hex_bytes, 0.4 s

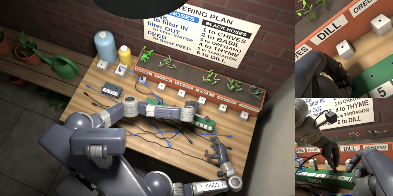R 293 1409 379, -66 53 53, 34 -43 84, 26, tips 16 19 107, 16 75 107, 6 44 74, -10 40 66, -21 39 59. L 241 1451 572, 4 100 -8, -38 -6 -92, 0, tips 15 -38 124, 23 -52 124, 6 -47 120, -10 -43 58, -22 -41 53. Base. Camera 2372, -1 91 42, 100 2 0

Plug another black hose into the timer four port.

7FB803801800800800B9E80080080080080080080080080080080080080080080082C7FE72A800800800FFF8008008008008008008008008007FB7F87F0800800800800800800
